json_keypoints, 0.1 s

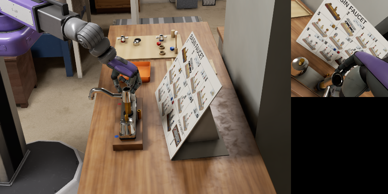R 620 -367 154, -4 -3 -100, 99 12 -5, 29, tips 15 23 122, 24 67 123, 7 67 123, -8 28 64, -17 31 56. Camera 832 -1480 824, -11 84 -53, 99 11 -4
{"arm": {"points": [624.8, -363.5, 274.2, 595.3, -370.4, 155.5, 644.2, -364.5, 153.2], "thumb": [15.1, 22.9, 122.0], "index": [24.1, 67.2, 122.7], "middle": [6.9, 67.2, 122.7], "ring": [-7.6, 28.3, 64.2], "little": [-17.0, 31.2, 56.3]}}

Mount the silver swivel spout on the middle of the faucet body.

{"arm": {"points": [624.8, -363.5, 270.3, 602.5, -369.7, 151.4, 636.3, -365.6, 149.7], "thumb": [18.1, 52.0, 111.0], "index": [21.4, 50.5, 117.9], "middle": [6.2, 53.2, 116.9], "ring": [-7.7, 28.3, 63.1], "little": [-16.6, 31.2, 56.8]}}
